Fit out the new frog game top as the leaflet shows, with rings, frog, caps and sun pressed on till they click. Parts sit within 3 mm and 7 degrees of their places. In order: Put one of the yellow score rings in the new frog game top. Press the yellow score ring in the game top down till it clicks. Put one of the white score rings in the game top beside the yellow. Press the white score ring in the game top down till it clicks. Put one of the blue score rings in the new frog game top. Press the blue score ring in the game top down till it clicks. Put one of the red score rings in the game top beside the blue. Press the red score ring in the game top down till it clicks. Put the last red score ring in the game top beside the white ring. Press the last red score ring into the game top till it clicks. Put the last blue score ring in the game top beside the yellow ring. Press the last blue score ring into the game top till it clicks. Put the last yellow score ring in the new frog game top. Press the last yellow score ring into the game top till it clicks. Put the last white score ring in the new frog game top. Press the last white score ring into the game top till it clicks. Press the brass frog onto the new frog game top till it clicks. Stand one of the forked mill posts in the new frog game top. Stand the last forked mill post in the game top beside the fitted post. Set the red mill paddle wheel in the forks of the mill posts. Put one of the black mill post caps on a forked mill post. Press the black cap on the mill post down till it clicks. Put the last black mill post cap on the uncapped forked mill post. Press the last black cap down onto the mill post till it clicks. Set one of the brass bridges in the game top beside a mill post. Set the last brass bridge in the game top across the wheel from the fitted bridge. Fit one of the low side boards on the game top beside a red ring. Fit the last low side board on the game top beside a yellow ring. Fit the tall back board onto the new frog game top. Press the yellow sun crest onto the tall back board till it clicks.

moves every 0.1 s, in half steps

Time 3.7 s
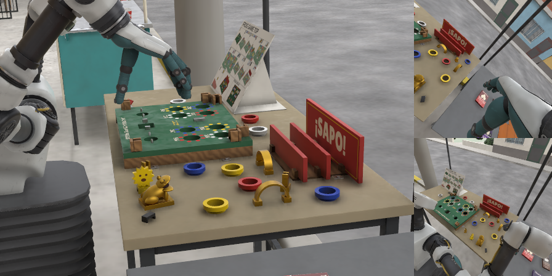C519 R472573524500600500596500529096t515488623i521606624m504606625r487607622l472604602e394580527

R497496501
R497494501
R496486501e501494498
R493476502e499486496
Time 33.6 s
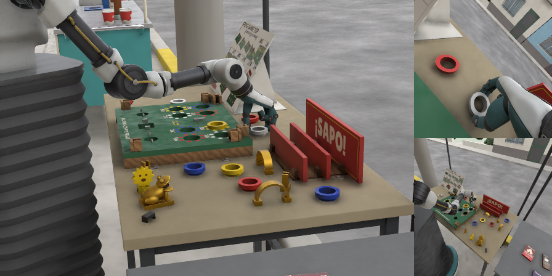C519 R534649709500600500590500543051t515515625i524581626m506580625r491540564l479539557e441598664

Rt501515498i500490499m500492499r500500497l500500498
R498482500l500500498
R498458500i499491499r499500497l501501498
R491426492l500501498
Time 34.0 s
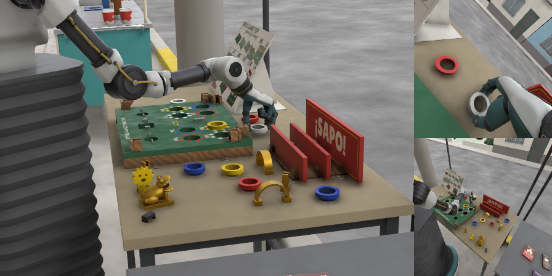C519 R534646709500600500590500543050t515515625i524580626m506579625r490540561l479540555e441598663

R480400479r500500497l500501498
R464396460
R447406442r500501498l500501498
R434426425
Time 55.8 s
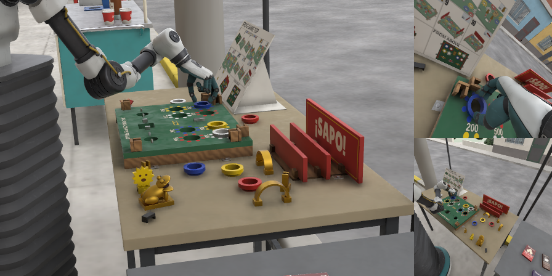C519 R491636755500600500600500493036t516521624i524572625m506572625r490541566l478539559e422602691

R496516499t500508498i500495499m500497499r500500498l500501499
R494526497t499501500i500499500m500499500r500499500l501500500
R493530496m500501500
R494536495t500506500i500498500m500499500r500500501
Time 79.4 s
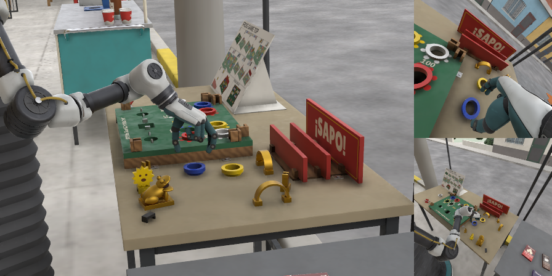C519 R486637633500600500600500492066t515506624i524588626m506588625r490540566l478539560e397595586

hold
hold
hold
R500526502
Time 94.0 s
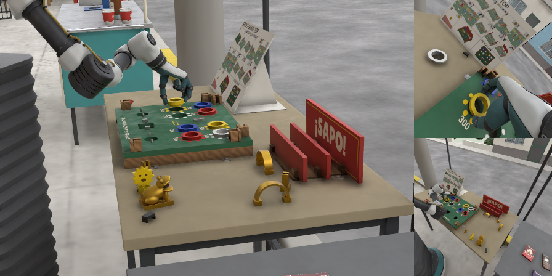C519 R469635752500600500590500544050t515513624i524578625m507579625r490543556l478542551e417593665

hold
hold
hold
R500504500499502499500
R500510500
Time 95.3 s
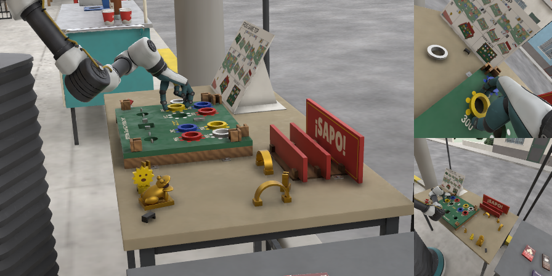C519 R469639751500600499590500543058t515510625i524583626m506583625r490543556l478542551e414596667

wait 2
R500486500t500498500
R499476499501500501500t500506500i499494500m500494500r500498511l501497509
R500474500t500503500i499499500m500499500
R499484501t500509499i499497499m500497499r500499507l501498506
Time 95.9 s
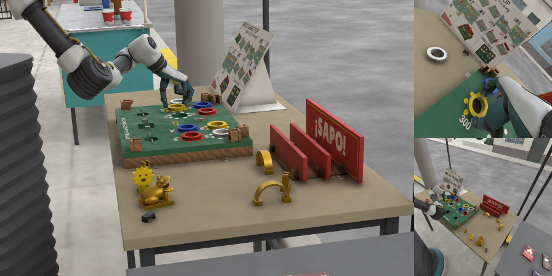C519 R469637751500600500590500543052t515513625i524579626m506580625r490540564l479539557e417593665

Rt500508500i500495500m500495500r500500502l500500502
Rt500504500i500495500m500495500
Rt500503500i500495500m500496500
R497500500t500503500i500495500m500495500
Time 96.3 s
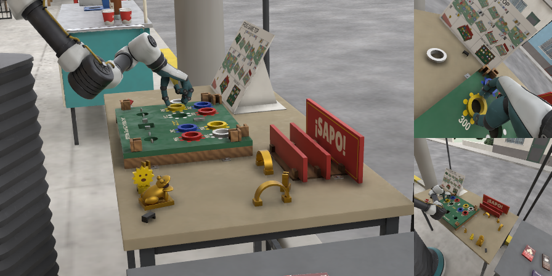C519 R469636751500600500590500543041t515519624i523575625m506576625r490540566l479539559e417593665

R496510499t500504500i500498500m500498500
R494522497t500502500i500498500m500497500
R494526497t500504500i500498500m500498500
R494536497t501510498i500495499m500495499r500500497l500500498
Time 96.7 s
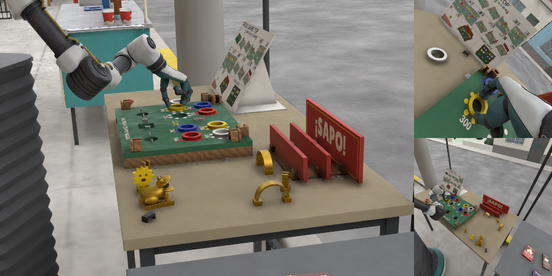C519 R469637751501600501590499543036t515522624i523572625m506573625r490540566l479539559e416594665

R494536497t501514497i500492499m500493498l501500497
R498536496r500500497
Rt502511498i500493499r500500497l501501497
Rt502510498
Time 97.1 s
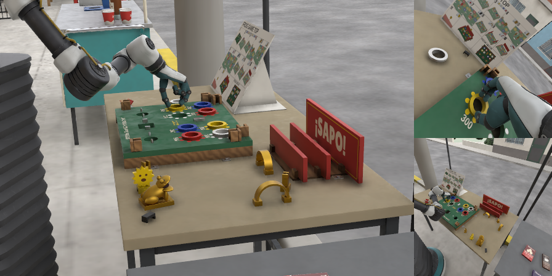C519 R468637751501600501590499543031t513523624i523572625m506566623r491540562l479539556e415595666

Rt502509499i500494499m500501501r500500497l500500498
R498522496t502507499i500497500m500503501r500500499
R500498497t502498501i500505501m500510502r500500502l500500502
R501480501t502487501i500513501m500517502l500499503
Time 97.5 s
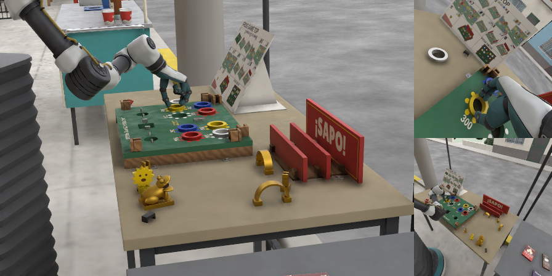C519 R469637751500600501590500543032t514524624i524571625m506570624r491540561l479539555e416594666

R500466511t501482501i500516501m500517501r499501504l500500505
R498462537i500512500r499501503
R495476570r500500502l500500502
R495494599r500500502
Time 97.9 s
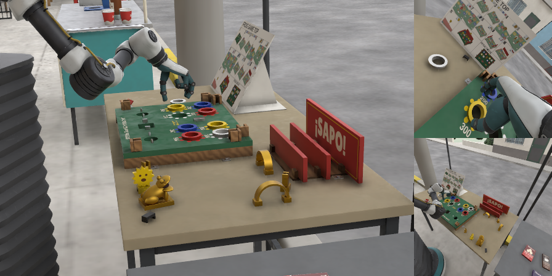C519 R470632757500600500590500543065t515507625i524587626m506587625r490541565l479539559e415596673

R494504618r500499501
R496510625
R496512628
R496512625
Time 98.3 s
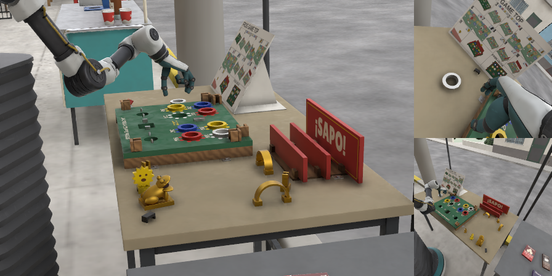C519 R469634781499600500590501543067t515506625i524588626m506587625r490540566l479539559e405601703

R496512619
R495508605
R496504578
R496502548
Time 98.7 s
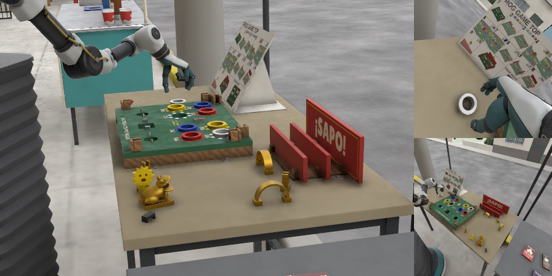C519 R468636802499600499590501543067t515506625i524588626m506587625r490540566l479539559e400594726

R498500520
R499500504
hold
hold
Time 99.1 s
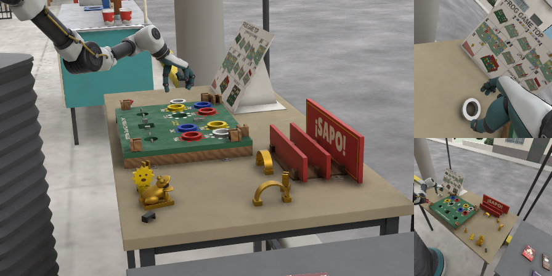C519 R468637805500600500590500543067t515506625i524588626m506587625r490540566l479539559e400592728

hold
R498522496
R497548494i500501500
R497560494t500505500i500499500m500498500
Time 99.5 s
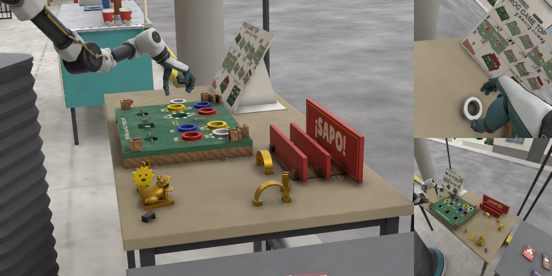C519 R468642805500600500590501543067t515506625i524588626m506587625r490540566l479539559e400592728

R497548497t500504500i500497500m500495500
R497530497t500504500m500495500
R496512499t500504500i500497500m500495500
Rt500504500i500496500m500495500
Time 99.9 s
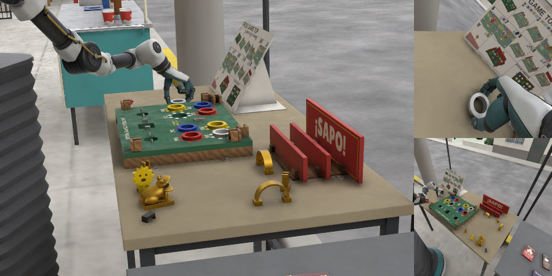C519 R468649804500600500590500543058t515511625i523585626m506582625r490540566l479539559e399592729

R499496499t500504500i500496500m500495500
Rt500499500i500496500m500500499
Ri500496500
Ri500495500m500501500
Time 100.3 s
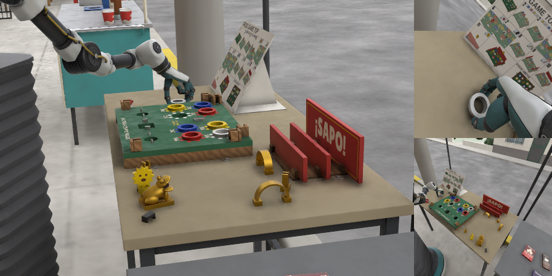C519 R468649804500600500590500543055t515510625i524580626m506581625r490540566l479539559e399592729

Rt500501500i500500499
Rt500507500i500499500m500497500r500500499
Rt501513499i500496499m500494499r500500497l501500497
Rt501515498i499493499m500493498
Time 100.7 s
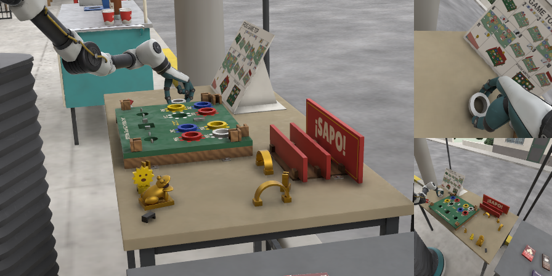C519 R468649804500600500590500543052t515513625i524580625m506580625r490540564l479539558e399592729

Ri499492499r500500497
R497494497t501515498i499491499m500492498r500500497l501501497
Rm500492499
Rr500500497l500500498
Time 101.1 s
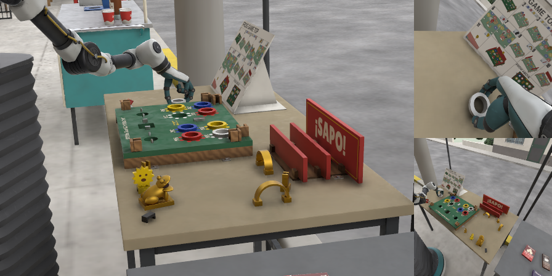C519 R468649804500600500590500543051t515513624i524579625m506579625r490540561l479540555e399592729

Rr500501497l500500498
hold
R497484497
R498462493r500501498l500501498
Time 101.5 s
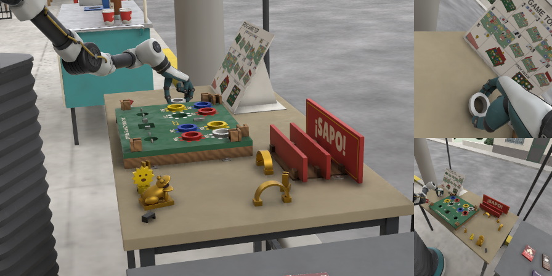C519 R468648804500600500590500543051t515513624i524579625m506579625r490541558l479540553e399592728

R500444473501508499500
R502436442500518500500
R502440412500528500500r499501499l500501499
R505448395500532500500
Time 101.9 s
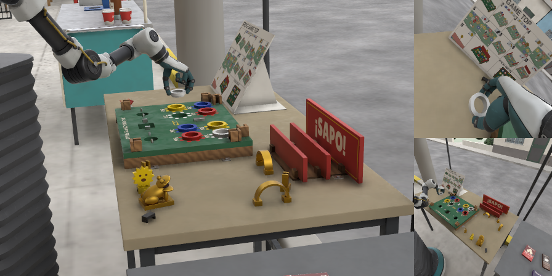C519 R469637792500600501595500531051t515513624i524579625m506579625r490542556l478541551e400597720

R504458387500534500500
R507464384499536501500
R507466384497536500500
R507466384497536500500
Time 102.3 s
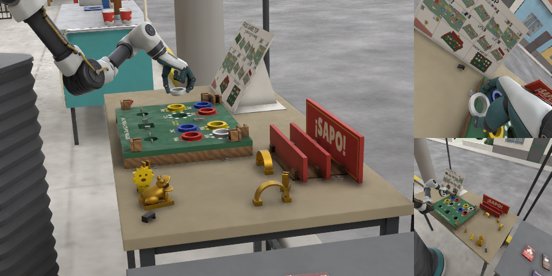C519 R471630770500600500600500508051t515513624i524579625m506579625r490542556l478542551e404602703

R506466382500536500500
R507466384500536500500
R506472382499536501500
R507480381499538501500
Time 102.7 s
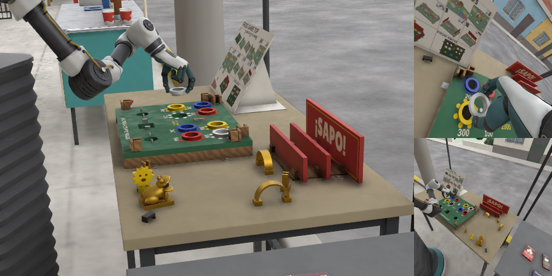C519 R472625747500600500599500484051t515513624i524579625m506579625r490542556l478542551e413599683

R506502394499534501500
R505528412497528500500
R502546442497520500500
R500548473
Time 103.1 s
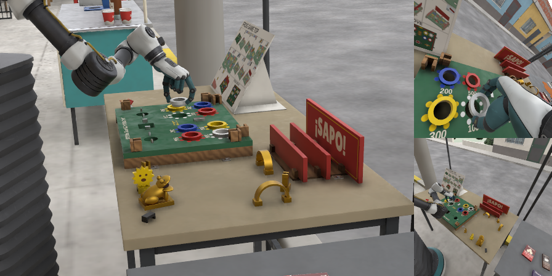C519 R473631732500600500595500467051t515513624i524579625m506579625r490542556l478542551e419591666

R498538493
R500520500500500500500
R499506501
hold
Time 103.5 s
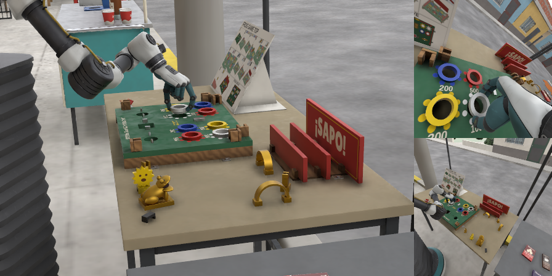C519 R473635731500600500594500467051t515513624i524579625m506579625r490542556l478542551e417593665

hold
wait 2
R499498504
hold
hold
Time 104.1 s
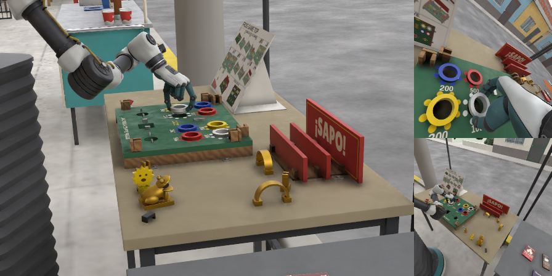C519 R473635732500600500594500467051t515513624i524579625m506579625r490542556l478542551e417594666

hold
R497504500
R496512499
R496516499
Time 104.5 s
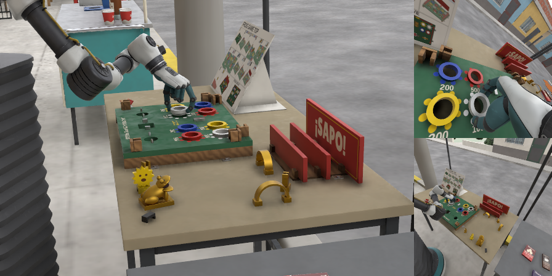C519 R473637732500600500594500467051t515513624i524579625m506579625r490542556l478542551e416594666

R497516500t500511499i499494500m500494499r500501500
R499512501t500504500i500498500m500498500
Rt500499500i500501500m500501500r500499500
R499500501t500497500i500503500m500503500r500499500
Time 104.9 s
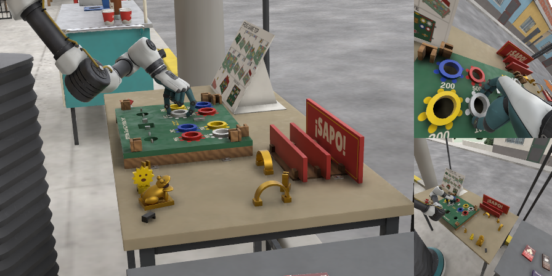C519 R473639731500600500594500467054t515511624i524581625m506580625r490542556l478542551e414596666

Ri500503500m500503500
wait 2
Rt501499500
R497492500t501498500m500502500
R497480500501502501500
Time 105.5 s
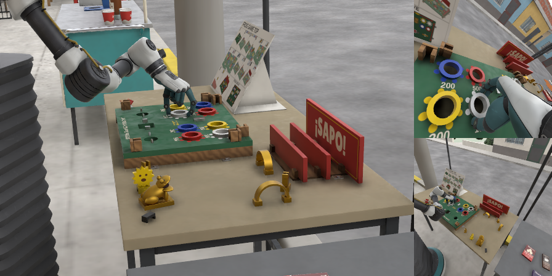C519 R473639731500600500594500467058t516509624i524583625m506582625r490542556l478542551e414596666

R499474501t499512500i500488500m500489500r500498510l501498509
R499478501
Rt499511500i500495500m500495500
Rt500504500i500497500m500497500l500500502
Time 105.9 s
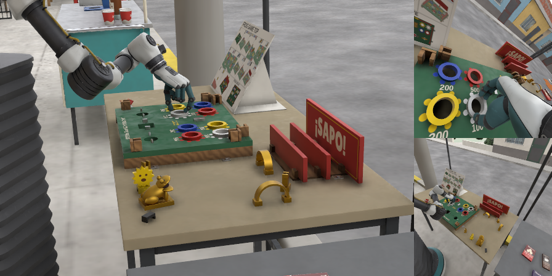C519 R473636732500600500594501466038t515520625i524573626m506573625r490540566l479539559e417594665

Rt501500500
Rt501505499i499494499m500495499r500501499l500500499
R499504501t500503499i500498499m500498499r500501500l501500500
R497516500t500501500i500501500m500501500
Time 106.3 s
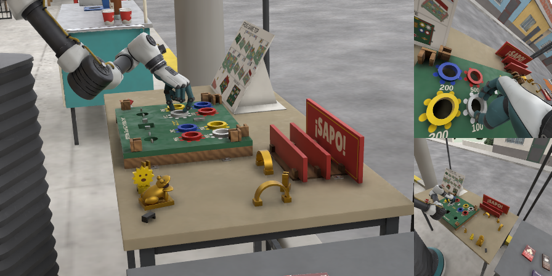C519 R473636732500600500594501466030t516524624i523569625m506570625r490540565l479539559e416594666

R494524500r500500501l500500501
R491532497t500498501
R493538496t500497501i501503501
Rt500496501
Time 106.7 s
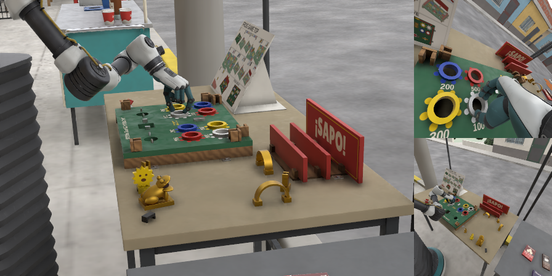C519 R472637732501600501594499466030t515526624i523571625m506572625r490540566l479539560e415595666

Rt500495501
Rt500494502
R496536499497500503500t500494502i501503501m501501502
Rt500493502
hold
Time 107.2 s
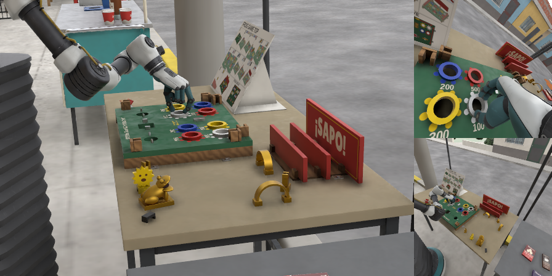C519 R473637731501600501594499467030t515525624i524570625m506571625r490540566l478539560e415595666

R496532499t500486501i501510500m501508501
R496506499t500472500i500524500m501522501
R499476499t500468499i500527499m501525500
R500452500m500524500
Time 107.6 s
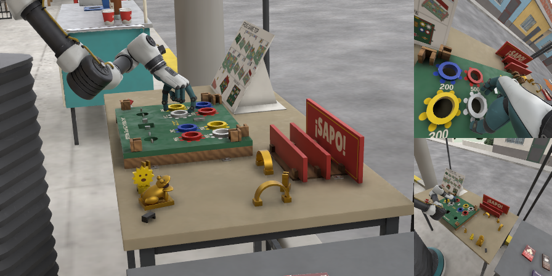C519 R473635731500600500594501466079t515499624i524594625m507591626r490540566l478539560e417594665

R500436503t500499500i500501500m499507500
R496452502t500508501i500494501m499496500
R496474502t500509501i500493501m500492500
Rt500505500
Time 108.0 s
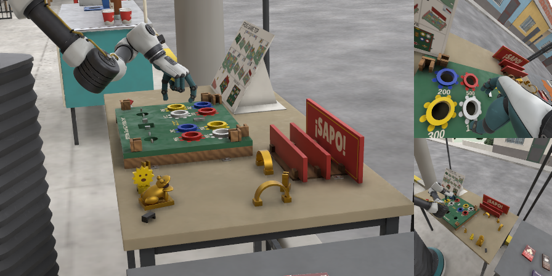C519 R473628732500600501594500466071t515504624i524589626m506590625r490540566l478539560e422589664

R499496501
hold
hold
hold
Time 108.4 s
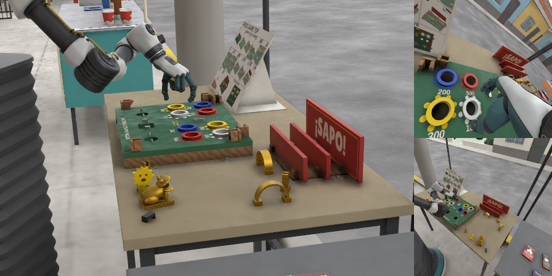C519 R473628732500600500594500466069t515505624i524589626m507589625r490540566l478539560e422589664

B500499497
B499496490
B499491478
B498486466
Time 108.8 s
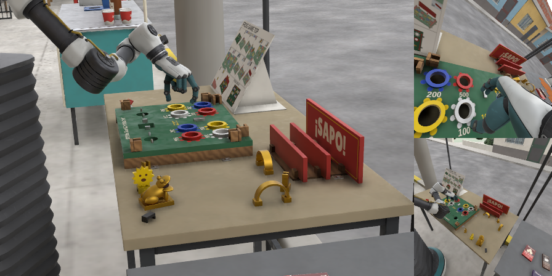C519 R476627724500600500593500463069t515505624i524589626m507589625r490540566l478539560e422589660

B497481454
B496477445
B496474436
B495472429
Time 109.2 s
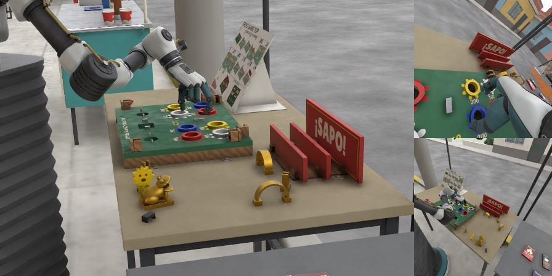C519 R488628693500600500585500448069t515505624i524589626m507589625r490540566l478539560e424588640

B494470424
B494468420
B494468419
B494468420
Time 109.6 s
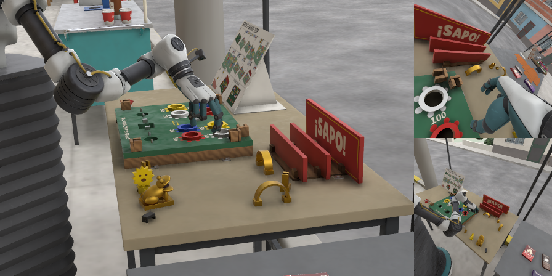C519 R494628648500600500571500429069t515505624i524589626m507589625r490540566l478539560e420588612

B494468421
B494470426
B495473432
B496476440
